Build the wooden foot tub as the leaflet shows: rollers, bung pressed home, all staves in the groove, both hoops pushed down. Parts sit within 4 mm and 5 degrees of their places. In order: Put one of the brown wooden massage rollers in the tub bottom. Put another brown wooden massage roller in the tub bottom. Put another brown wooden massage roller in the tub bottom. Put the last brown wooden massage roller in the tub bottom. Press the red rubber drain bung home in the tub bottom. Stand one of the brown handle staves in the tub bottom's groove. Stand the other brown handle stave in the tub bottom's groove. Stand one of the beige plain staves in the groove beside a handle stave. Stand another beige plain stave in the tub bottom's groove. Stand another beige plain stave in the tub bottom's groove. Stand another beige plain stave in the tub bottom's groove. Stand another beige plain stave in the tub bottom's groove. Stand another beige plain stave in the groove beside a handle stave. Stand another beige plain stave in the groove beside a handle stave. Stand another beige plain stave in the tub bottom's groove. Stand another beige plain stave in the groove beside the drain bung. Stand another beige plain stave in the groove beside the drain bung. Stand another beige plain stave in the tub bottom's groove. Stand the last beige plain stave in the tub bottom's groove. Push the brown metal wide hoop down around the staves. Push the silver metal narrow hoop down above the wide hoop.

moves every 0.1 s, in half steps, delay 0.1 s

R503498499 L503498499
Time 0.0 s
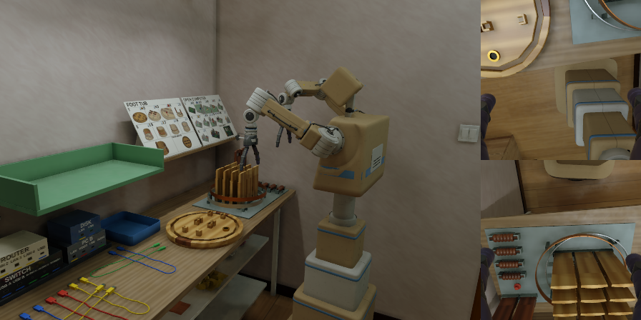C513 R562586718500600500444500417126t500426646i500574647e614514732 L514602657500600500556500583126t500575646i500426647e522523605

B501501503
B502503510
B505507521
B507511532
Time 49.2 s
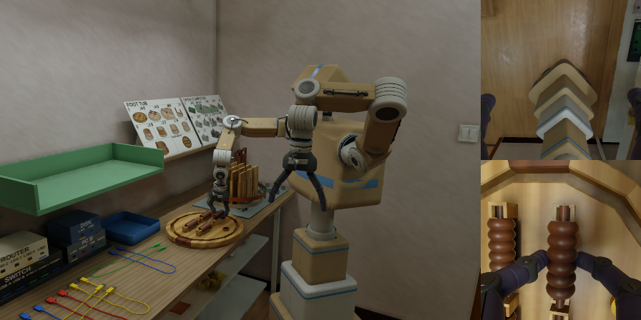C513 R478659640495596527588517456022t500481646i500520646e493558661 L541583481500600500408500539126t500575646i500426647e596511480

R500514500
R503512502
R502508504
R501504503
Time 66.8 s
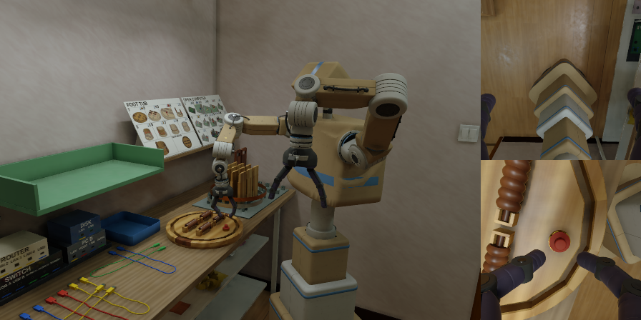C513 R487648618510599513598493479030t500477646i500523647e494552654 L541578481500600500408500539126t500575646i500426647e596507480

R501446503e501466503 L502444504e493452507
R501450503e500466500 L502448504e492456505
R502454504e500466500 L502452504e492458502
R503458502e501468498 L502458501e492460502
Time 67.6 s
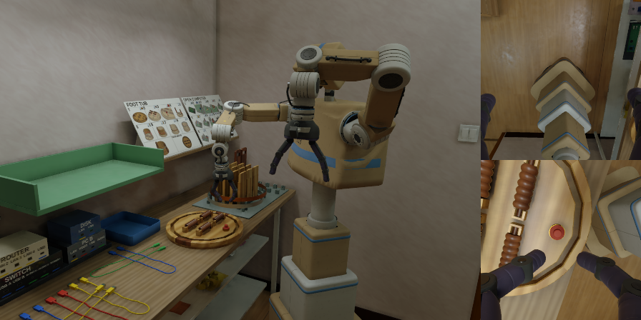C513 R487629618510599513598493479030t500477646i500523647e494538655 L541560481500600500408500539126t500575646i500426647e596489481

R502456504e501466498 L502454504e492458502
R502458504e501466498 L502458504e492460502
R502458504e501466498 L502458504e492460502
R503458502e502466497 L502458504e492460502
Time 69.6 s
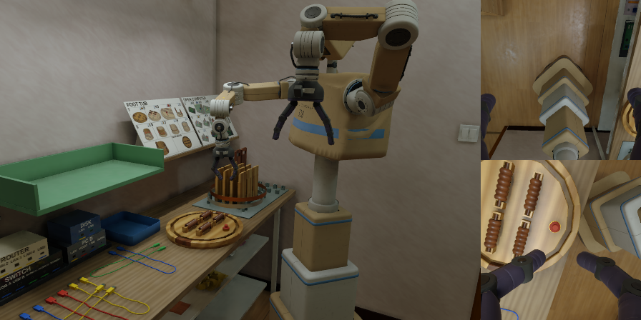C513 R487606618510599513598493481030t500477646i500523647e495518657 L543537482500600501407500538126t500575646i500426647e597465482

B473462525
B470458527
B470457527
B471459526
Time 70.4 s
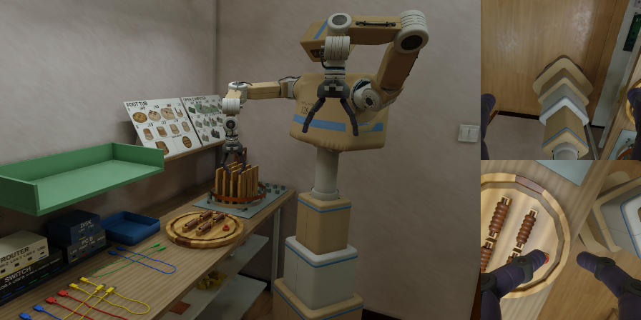C513 R496606641508599514599493493030t500477646i500523647e499518678 L569536514500600500403500526126t500575646i500426647e622465518

hold
hold
hold
hold
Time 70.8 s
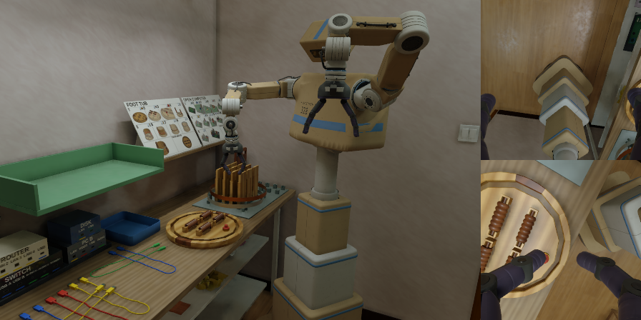C513 R496606640508599514600493493030t500477646i500523647e498518679 L569537512500600500403500526126t500575646i500426647e623465520

hold
hold
hold
hold
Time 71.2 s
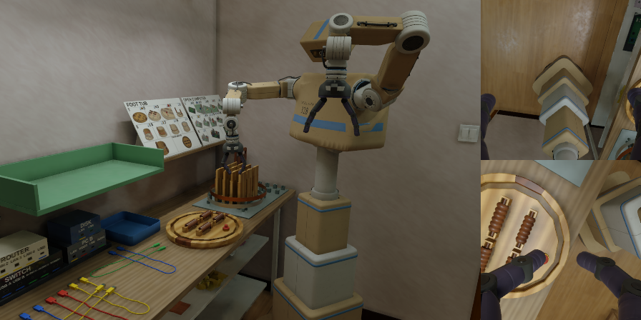C513 R496606641508599514600493493030t500477646i500523647e498518679 L569537513500600500403500526126t500575646i500426647e623465520

hold
R503498525499502502500e495492523
R503498554498504503500e484482547
R503498588497506505500e483466582
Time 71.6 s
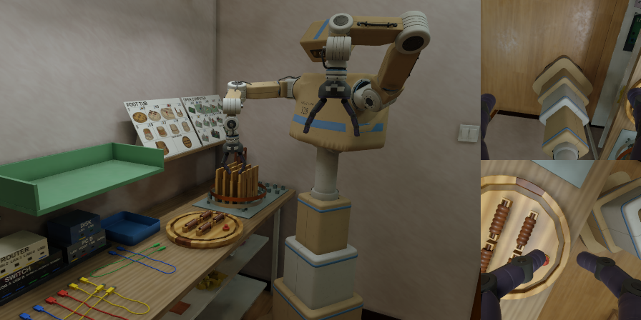C513 R496606645507599513600494492030t500477646i500523647e497516684 L569537513500600500403500526126t500575646i500426647e623465520

R504496612496508507500e483450601
R506498627496508507500e491460618
R509498634496510507500e502478630
R509498634496510507500e515490636
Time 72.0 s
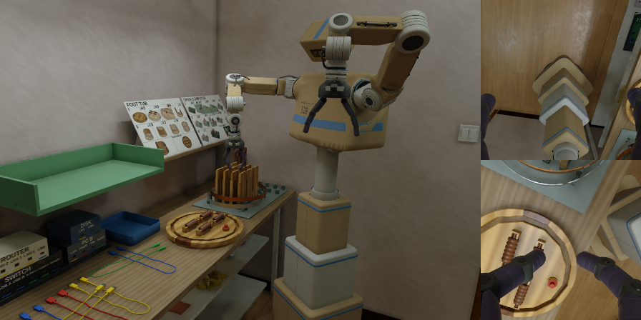C513 R497606669502600510599499486030t500477646i500523647e495509708 L569537513500600500403500526126t500575646i500426647e623465520

R506496635496510507500
R507498630497510508500
R508498631497510508500
R507496630497510508500
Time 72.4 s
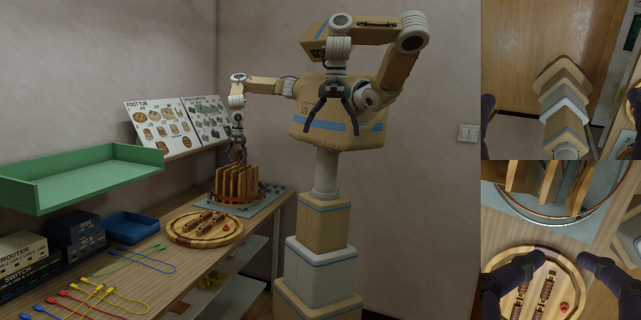C513 R498606697497600506598504479030t500477646i500523647e505509738 L569537513500600500403500526126t500575646i500426647e623465520

R507496633499510509500
R508498631499510509500
R510498630499512509500
R510496630501512510500
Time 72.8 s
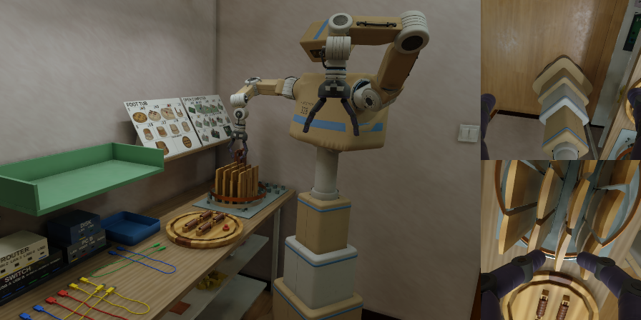C513 R499606724491600505595510472030t500477646i500523647e529515763 L569537514500600500403500526126t500575646i500426647e623465520

R511494628502512508500e617518558
R510494630502512508500e606500539
R508492631503512509500
R507490633503512509500
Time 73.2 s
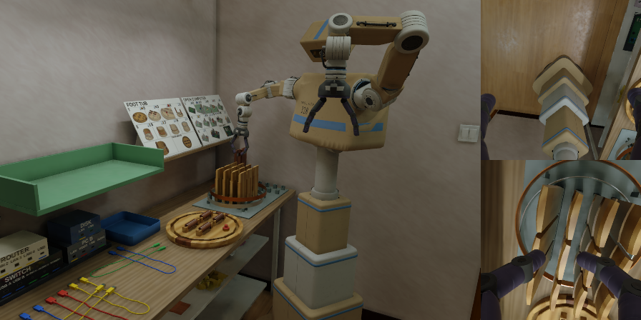C513 R501605751486599506592515464030t500477646i500523647e553517773 L569537514500600500403500526126t500575646i500426647e623465520

R508488631503510509500
R509488627505510508500
R511488628505512508500e541500503
R509488620505512508500e528500501
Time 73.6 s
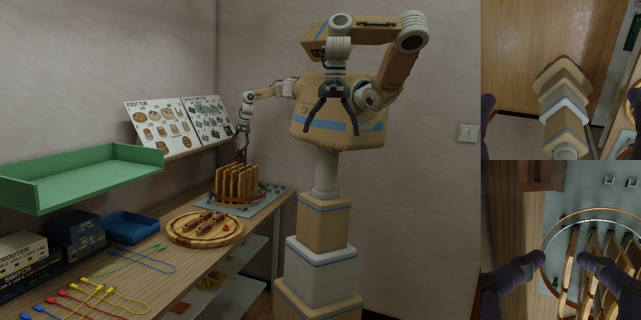C513 R502603779482598509588520457030t500477646i500523647e565516774 L569537514500600500403500526126t500575646i500426647e623465520

R507492607503510507500e509502501
R503510578504508505500
R496528547
R496524521
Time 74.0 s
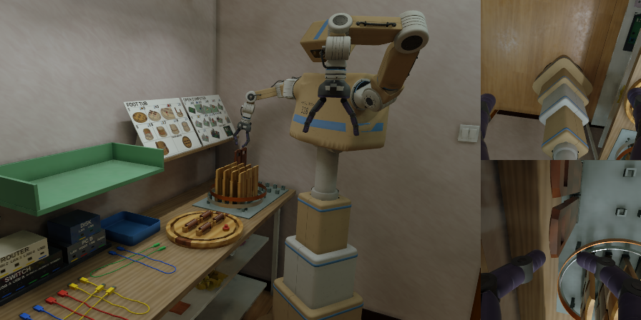C513 R503606796479597511585523452030t500477646i500523647e565517774 L569536514500600500403500526126t500575646i500426647e623465520

hold
hold
hold
hold
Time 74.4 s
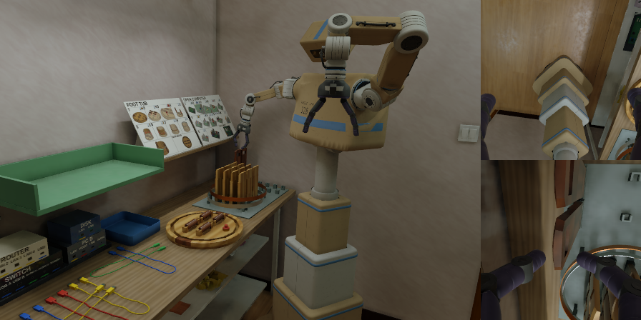C513 R502607797479597512585524453030t500477646i500523647e564517774 L569537514500600500403500526126t500575646i500426647e623465520

hold
R499496497
R500496496
hold
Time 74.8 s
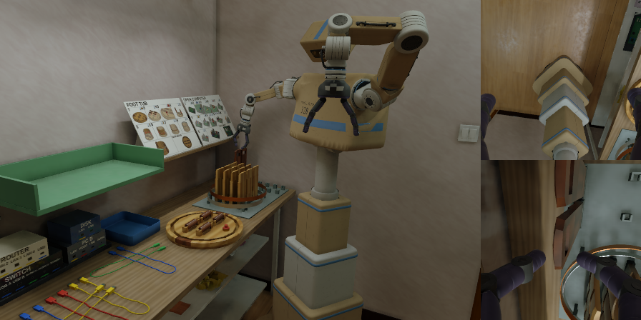C513 R502607797479597512585524452030t500477646i500523647e564517774 L569537514500600500403500526126t500575646i500426647e623465520

hold
hold
R503504499
R500512500
R496522502
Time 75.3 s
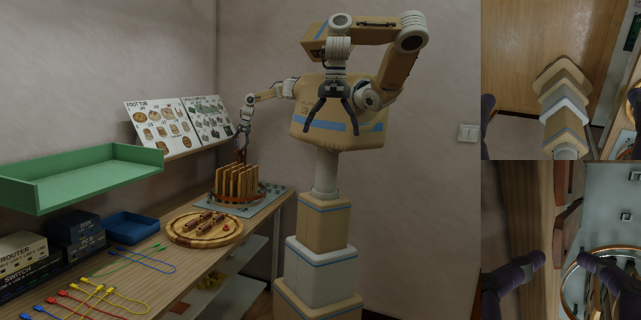C513 R502609797479597512585524452030t500477646i500523647e563518774 L569537514500600500403500526126t500575646i500426647e623465520

R495530504
R496530502
R497522501500500500500
R503512499495500492500
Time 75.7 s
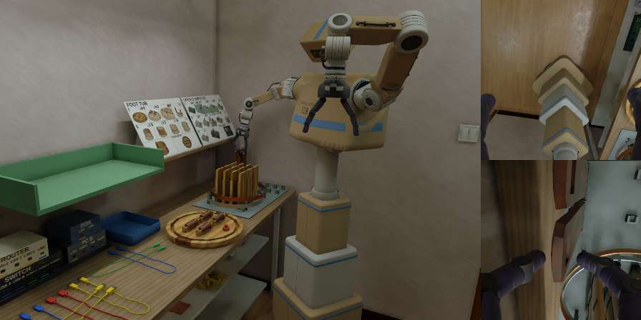C513 R500615797479597511585523452030t500477646i500523647e559519774 L569537514500600500403500526126t500575646i500426647e623465520

R507502497490500482500
R509498497488500478500
R508498495488500478500
R507496497493502486500
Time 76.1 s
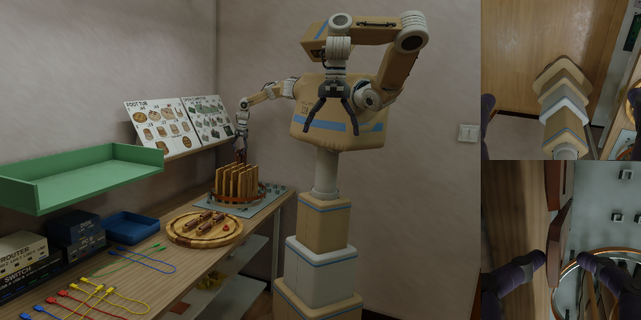C513 R502616797493600503587508451030t500477646i500523647e548518771 L569537514500600500403500526126t500575646i500426647e623465520

hold
hold
hold
hold
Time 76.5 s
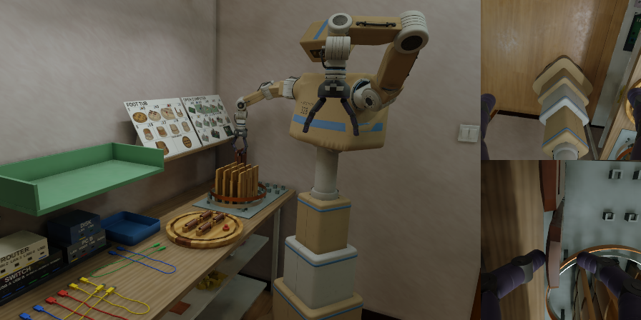C513 R502616797496600502587505450030t500477646i500523647e546518771 L569537514500600500403500526126t500575646i500426647e623465520

hold
Rt500504500i500495500
hold
Rt500504500i500495500
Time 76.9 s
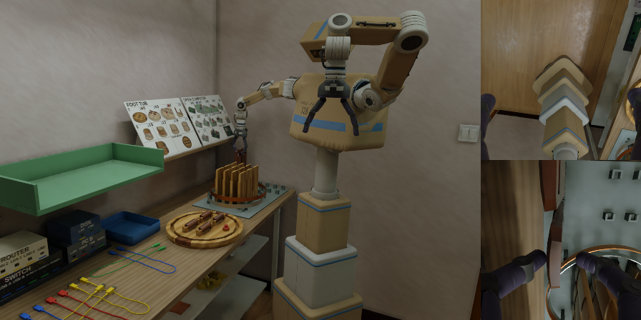C513 R502616797496600502587505450024t500480646i500520647e546518771 L569537514500600500403500526126t500575646i500426647e623465520

Rt500504500i500495500
Rt500504500i500495500
Rt500504501i500495500
Rt500504501i500495500
